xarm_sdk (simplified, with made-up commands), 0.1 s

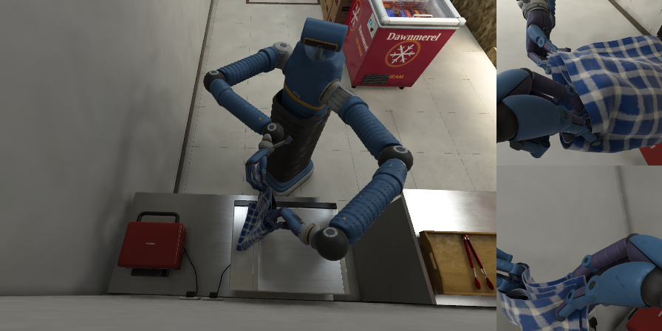R 743 402 1451, 46 80 -37, 87 -33 36, 4, tips 13 28 144, 24 45 143, 6 47 143, -11 43 138. L 836 531 1456, 63 -36 -69, 49 87 -2, 0, tips 17 -38 143, 24 -51 142, 4 -43 141, -10 -35 58. Camera 1007 640 2267, -30 -37 -88, -77 64 0
right.set_servo_cartesian([742.9, 401.8, 1450.5, 135.5, -58.8, 109.0])
right.set_gripper_position(26)
right.move_thumb(13.2, 27.5, 144.1)
right.move_index(23.8, 44.9, 143.2)
right.move_middle(6.1, 47.2, 142.8)
right.move_ring(-10.7, 42.9, 138.3)
left.set_servo_cartesian([835.6, 530.9, 1455.8, -178.5, 46.6, 152.0])
left.set_gripper_position(0)
left.move_thumb(16.5, -38.3, 143.4)
left.move_index(24.3, -50.7, 141.6)
left.move_middle(4.1, -43.2, 141.5)
left.move_ring(-9.5, -35.3, 58.0)

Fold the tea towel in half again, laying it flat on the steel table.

right.set_servo_cartesian([742.5, 402.9, 1450.2, 135.3, -58.6, 109.1])
right.set_gripper_position(0)
right.move_thumb(15.3, 43.6, 143.2)
right.move_index(20.8, 35.3, 138.5)
right.move_middle(5.7, 41.7, 139.8)
right.move_ring(-10.5, 42.1, 137.8)
left.set_servo_cartesian([835.2, 531.9, 1455.4, -178.6, 46.7, 152.0])
left.move_thumb(17.3, -69.2, 136.5)
left.move_index(20.2, -35.2, 134.6)
left.move_middle(4.8, -28.7, 133.0)
left.move_ring(-9.5, -35.4, 58.0)
